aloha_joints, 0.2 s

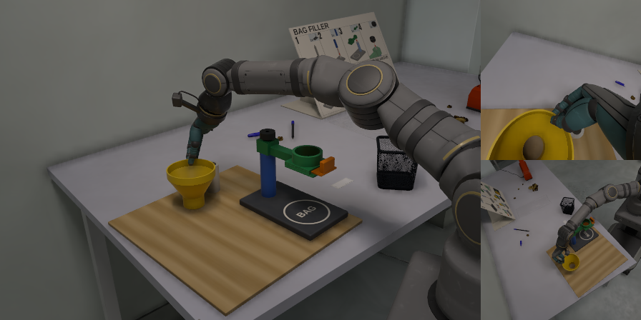R joints -142 -68 -126 44 -54 57 57, 674 -169 93, 9 42 -90, 62 -73 -28, 0, tips 13 32 104, 18 42 105, 4 43 105. Torso joints 451. Base. Camera 84 578 532, 47 -77 -43, -86 -51 -5
[-2.476, -1.187, -2.202, 0.774, -0.947, 0.991, 1.002, 0.00, 0.013, 0.032, 0.104, 0.018, 0.042, 0.105, 0.004, 0.043, 0.105, 0.451, 0.000, 0.000, 0.000]

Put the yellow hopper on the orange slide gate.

[-2.472, -1.179, -2.200, 0.781, -0.946, 0.994, 1.004, 0.00, 0.015, 0.051, 0.096, 0.017, 0.031, 0.099, 0.004, 0.036, 0.102, 0.451, 0.000, 0.000, 0.000]
